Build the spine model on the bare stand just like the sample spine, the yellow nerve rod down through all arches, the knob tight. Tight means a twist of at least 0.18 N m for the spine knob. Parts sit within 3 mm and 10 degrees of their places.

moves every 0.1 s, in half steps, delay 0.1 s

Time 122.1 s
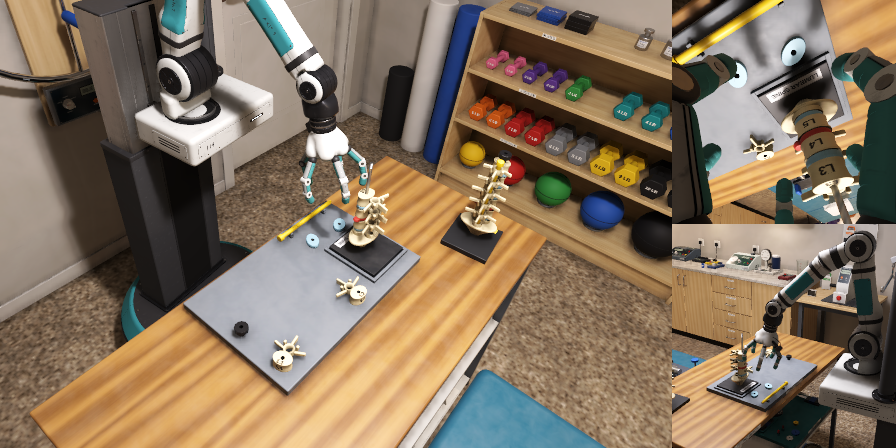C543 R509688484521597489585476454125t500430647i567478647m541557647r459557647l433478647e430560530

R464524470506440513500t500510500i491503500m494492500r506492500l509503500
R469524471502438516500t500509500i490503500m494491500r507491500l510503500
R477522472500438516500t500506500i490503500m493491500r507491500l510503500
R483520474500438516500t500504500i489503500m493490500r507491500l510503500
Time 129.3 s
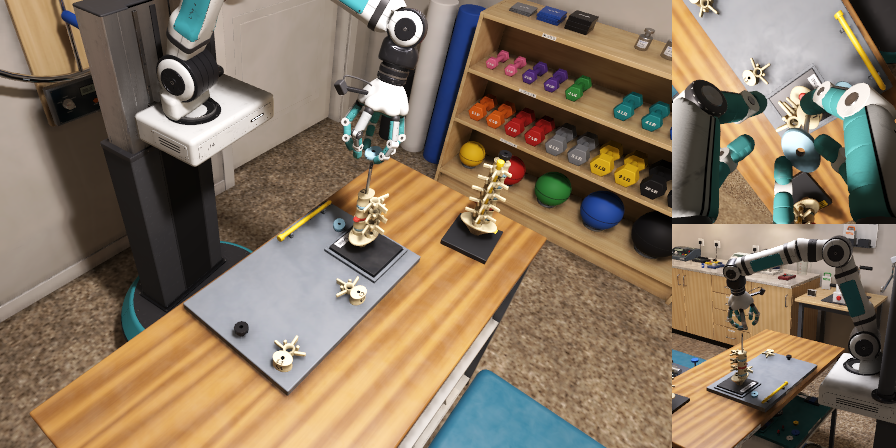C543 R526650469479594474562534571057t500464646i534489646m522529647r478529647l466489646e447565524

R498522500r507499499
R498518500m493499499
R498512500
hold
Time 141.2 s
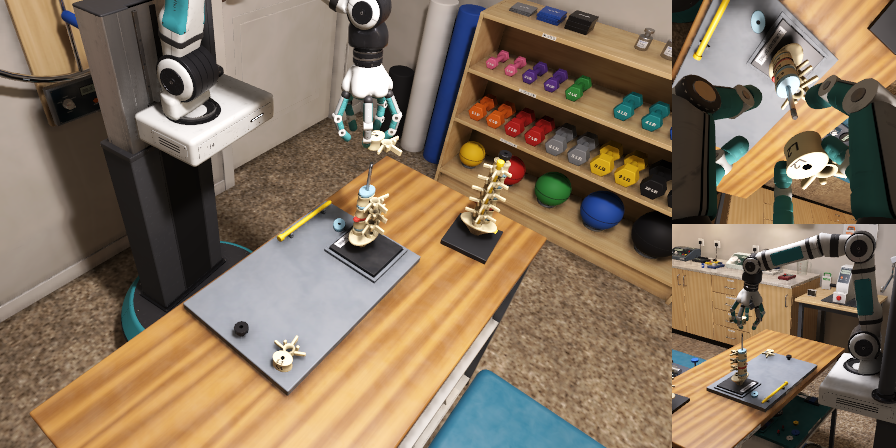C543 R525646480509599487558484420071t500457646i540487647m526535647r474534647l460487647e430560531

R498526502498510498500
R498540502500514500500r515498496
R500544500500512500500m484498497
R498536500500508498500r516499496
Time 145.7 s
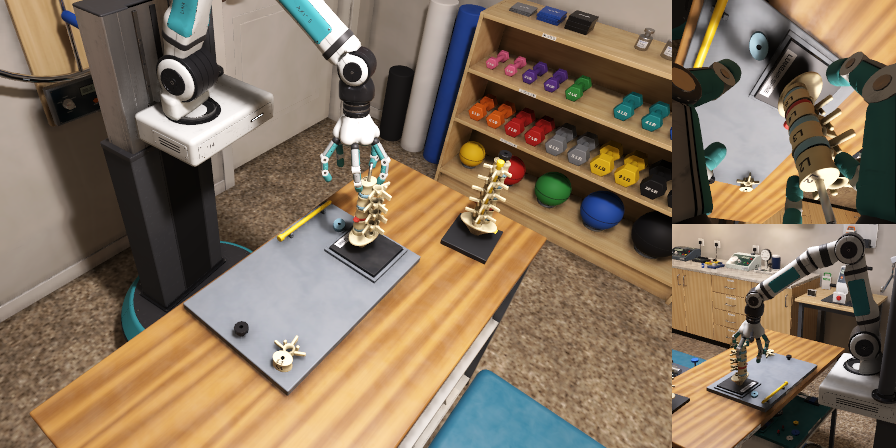C543 R523677485509599485549483415117t500433647i563480647m527561645r472561645l437479647e438562528

Rm506500501r493497502
Rm508494502r493493502
Rt500499500i502499500m507495501r493494501l499500500
R496502500t500496500i504498500m509496501r493497501l496499500
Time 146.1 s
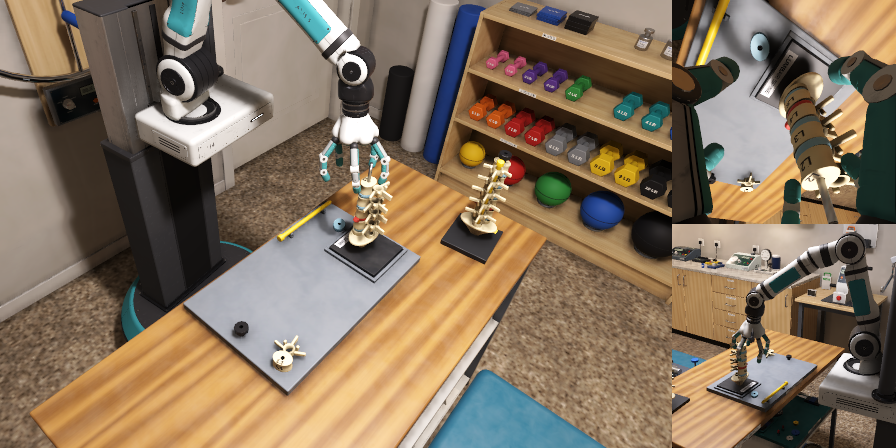C543 R522677485509599485549483415123t500433647i564479647m533562646r465561646l436479647e437562529

R496506502r495499500
R496506502
R496504502
R496502500
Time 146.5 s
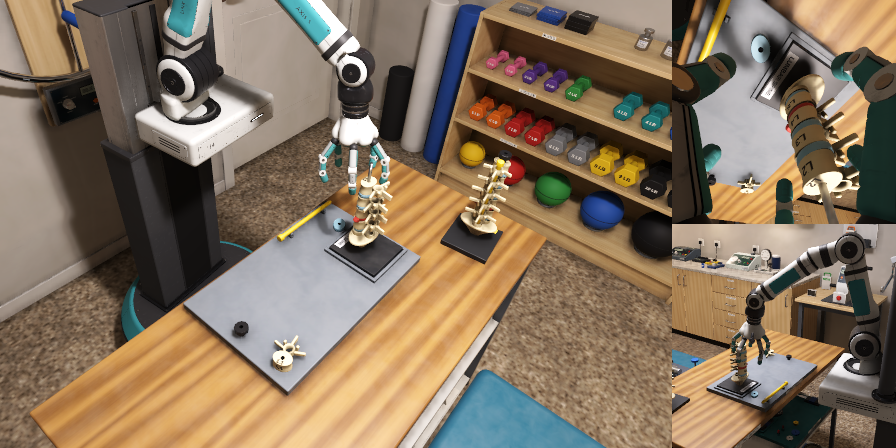C543 R522679486509599485549483415126t500429647i567478647m542558647r459558647l433478647e438562528

hold
hold
R494496503
R484486522500498500500
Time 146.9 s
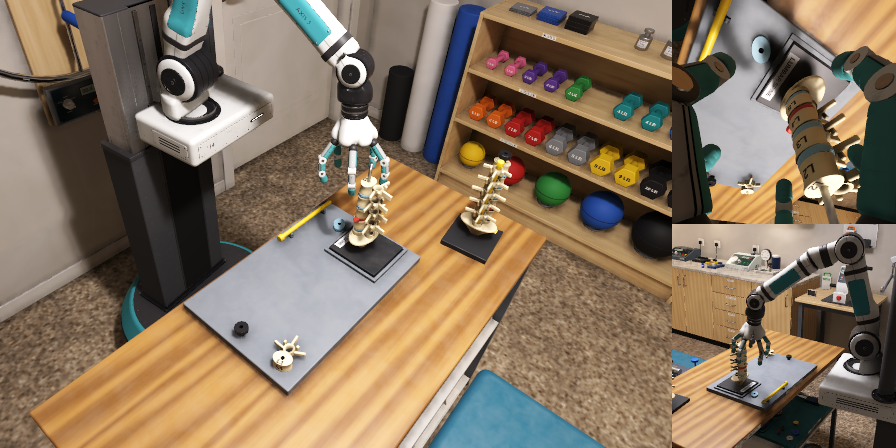C543 R522679486509599485549483415127t500429647i567478647m542558647r458558647l432478647e438562528

R472480539500492502500
R464486536504472504500
R464502520509450507500t500504500m500499500r501499500l501500500
R469512508511440509500t500508500i496502500m498496500r503496500l505501500
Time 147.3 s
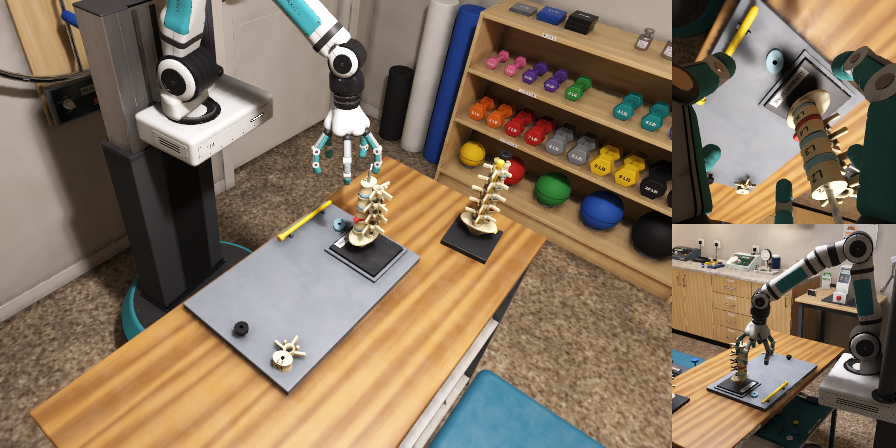C543 R517677493509599488561485422127t500429647i567478647m542558647r458557647l432478647e432560532

R474514503511438511500t500511500i493503500m496494500r505493500l508503500
R478514500509436511500t500510500i490504500m494492500r506491500l510503500
R478514498508436513500i490503500m493491500r507491500l511504500
R480514498504436514500i490503500m493491500r507491500l511504500
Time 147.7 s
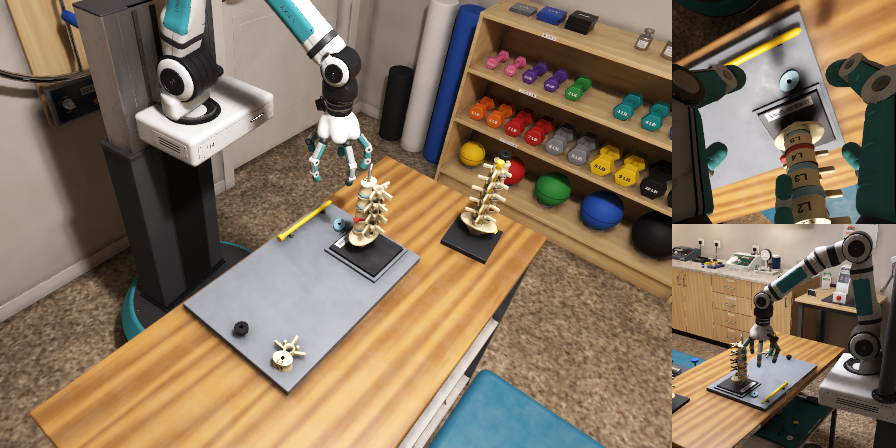C543 R511680494504600498591496458108t500440647i560481647m538551647r464550647l441481647e432560531

R482516500504438514500t500503500i489503500m493491500r507491500l511504500
R486516502502438514500t500504500i489504500m493491500r507490500l511504500
R488516499500436514500t500507500i494502500m497495500r503496500l505501500
R490514501498436514500t500509500i495502500m497496500r503496500l505501500
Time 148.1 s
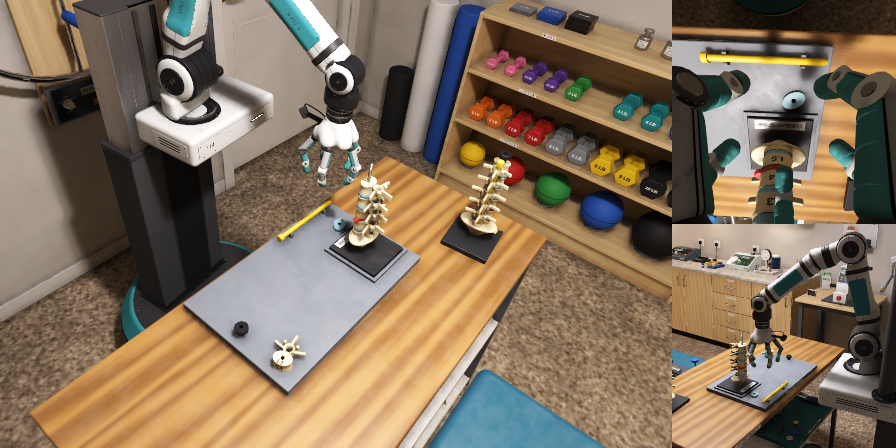C543 R508684494494600500600506503087t500445647i548484647m530541647r472540647l453485647e436561529

R492514503497438512500t500505500i496501500m498497500
R494514505495438513500t500505500m498497500
R494516505493438513500t500503499i495502499m497496499r503496499l505502499
R495516507491436511500t500507499i490503498m494492498r506491498l510503498
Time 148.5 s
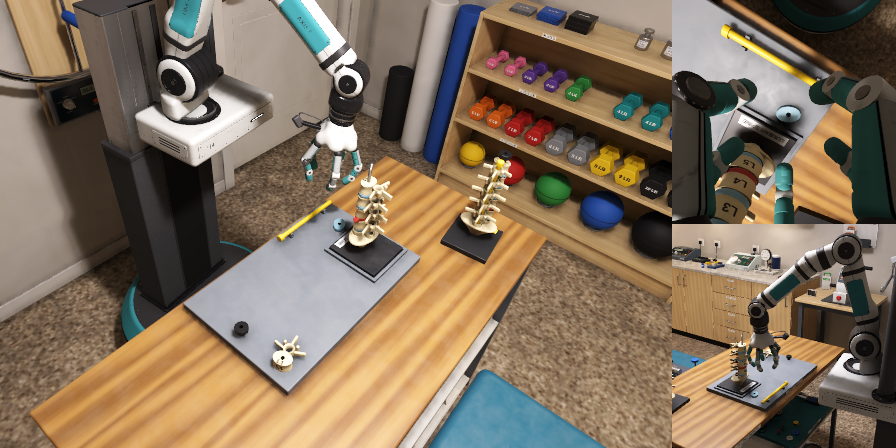C543 R507687494485599492586517548078t500452647i544486647m527538647r473537647l456486647e440562528

R499518506491436509500t500501500i499500500m499499500r500499500l501501500
R504522500491438509500i503499500m501502500r498502500l497499500
R509530493489438507500r497505501l495498501
R518538484487438506500
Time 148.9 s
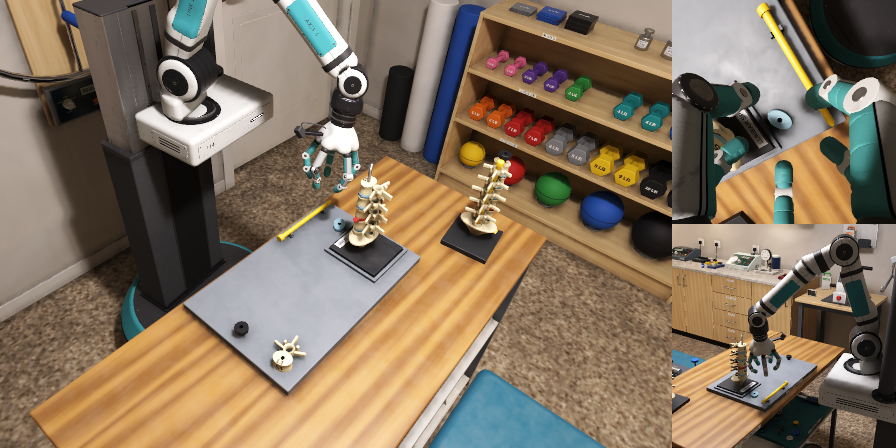C543 R508692494485596478554526580072t500455647i541486646m526535646r475535646l459487646e443563529

R525546475487438506500
R529554469486438504500l499500500
R530556466488438501500
R527550469488446499500
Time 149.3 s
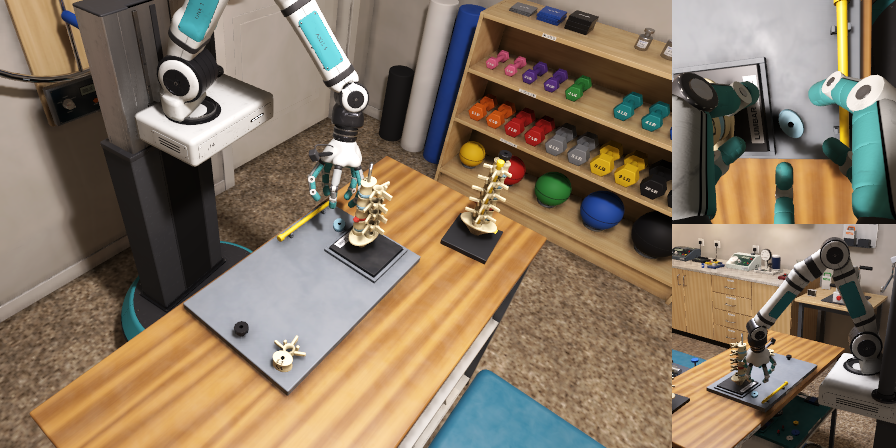C543 R514702489495593464512536592075t500454647i543486646m526537646r474537647l457486647e451566528

R521540475490456497500
R513522487494474497500
hold
R498498498
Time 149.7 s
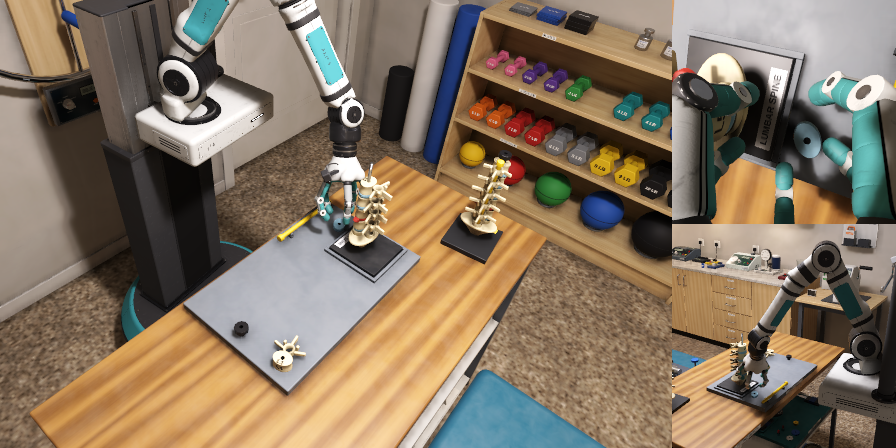C543 R518710484505591459487541590075t500454647i543486646m526537646r474537647l457486647e458570526

hold
R498502498
R496518498500504500500
R496536498500506500500
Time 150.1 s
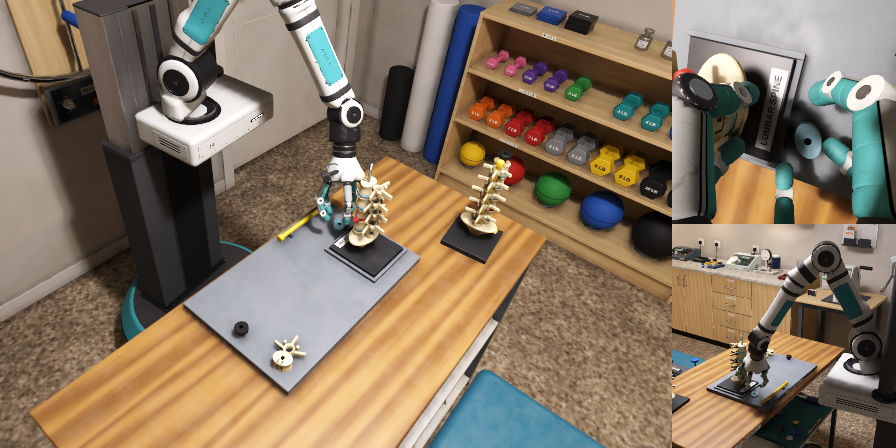C543 R518710484505591459488542590075t500454647i543486646m526537646r474537647l457486647e458570526

R498544500500506500500
R498540500
R498530498
R496520498t500502500i499500500m500499500r501498500l501499500
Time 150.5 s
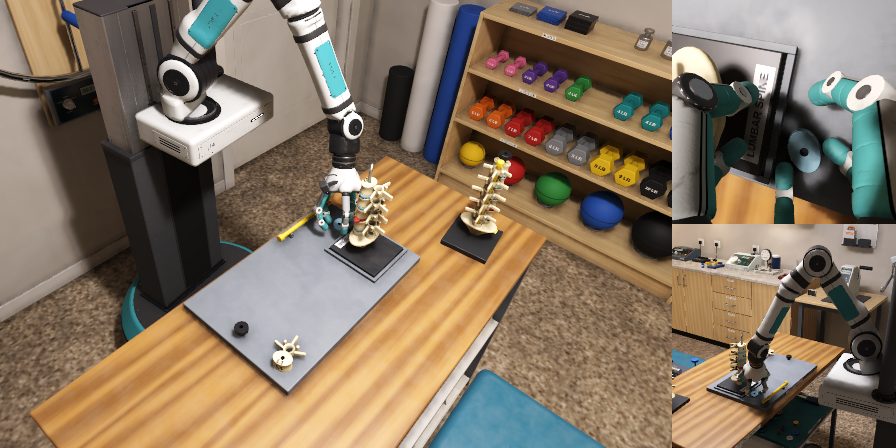C543 R518719484504591458491542590075t500454647i543486646m526537646r474537647l457487646e465574524

Rt500505500i496501500m498496500r503496500l504501500
R496504498t500505500r502497501
Rt500505500i496502500m498498501r503498501l504501500
Rt500505500i496502500m498498501r502498501l504501500
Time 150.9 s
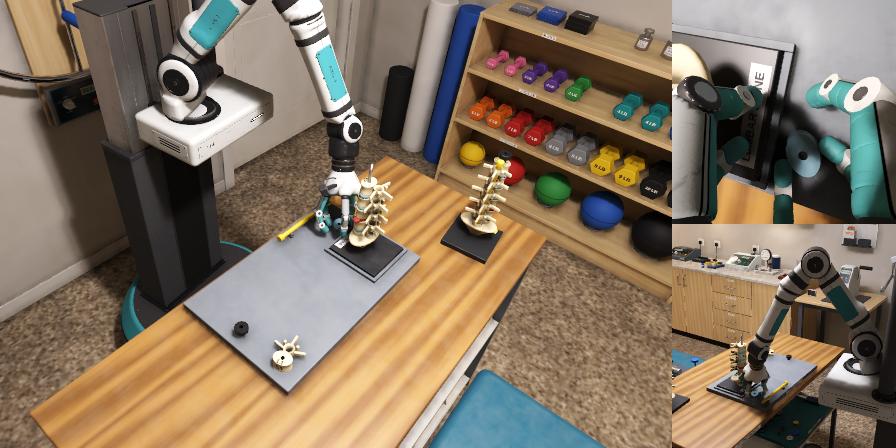C543 R518721484504591459491541591065t500459647i540487646m525532646r476531646l460487646e467575524

Ri496502500m497498501l504501500
Rt500502499i498501499m498499500r502499499l502501499
Rt500504498i494502498m496496498r505495498l506502498
R498498498t500500501i499500500m498500500r501501500l501500500
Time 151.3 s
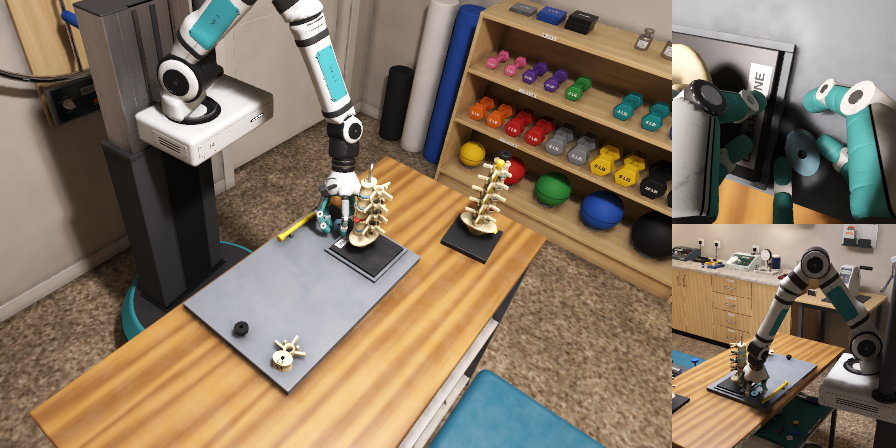C543 R518721484504591459491541591059t500463646i536489646m523530646r477529646l464488646e467575524

R498488500t500499501r501501501l500500501
R496472500m498501501r501503501
R494442503
R493414507m497500501r502501500
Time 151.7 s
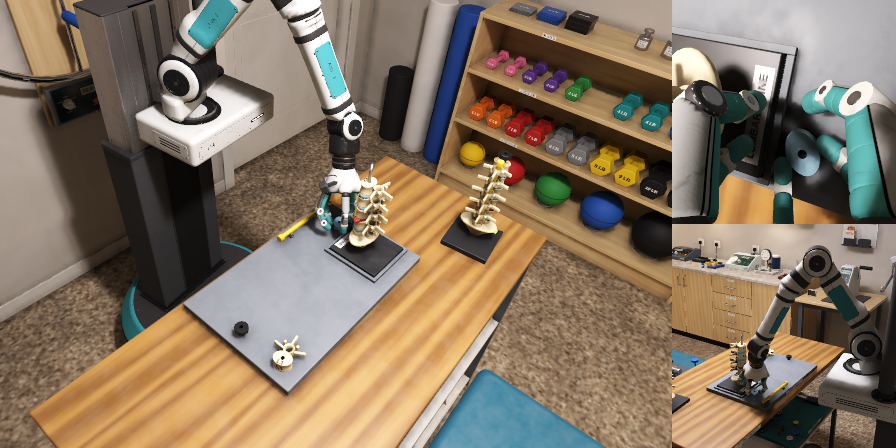C543 R518717484504591459491542590060t500463647i535489646m523531647r477530647l465488646e465574524

R488396515502502500500r502500500
R480390522m497499500
R478388523502504500500m497499499r503500499
R480386522502504502500m497499499r503499499
